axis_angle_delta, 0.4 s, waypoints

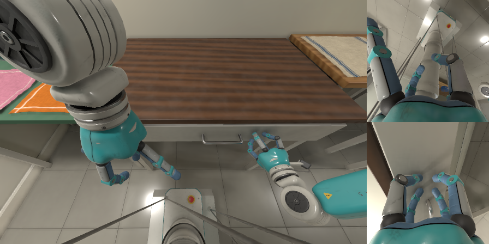R 345 -279 753, 95 -2 -32, -21 72 -66, 31, tips 0 -23 123, 22 0 123, 0 21 123, -23 0 123. L 213 103 911, -23 6 -97, 94 -26 -23, 24, tips 0 19 123, 96 0 108, 0 -19 123, -95 0 110. Base. Head -1 56. Camera 145 -1 1158, 56 -1 -83, -1 -100 0

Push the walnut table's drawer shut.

right position: 2.6 -0.1 0.1; rotation: -0.01 -1.00 0.00 0.5; gripper: 4.3; thumb: 0.0 -1.2 0.3; index: 0.0 0.0 0.0; middle: 0.0 0.0 0.0; ring: -1.3 0.0 0.4
left position: 0.1 0.0 0.0; rotation: -0.01 0.99 -0.11 0.1; gripper: 2.4; thumb: 0.0 0.1 0.0; index: 0.0 0.0 0.0; middle: 0.0 -0.1 0.0; ring: -0.2 0.0 -0.2
base: 0.0 0.0 0.0
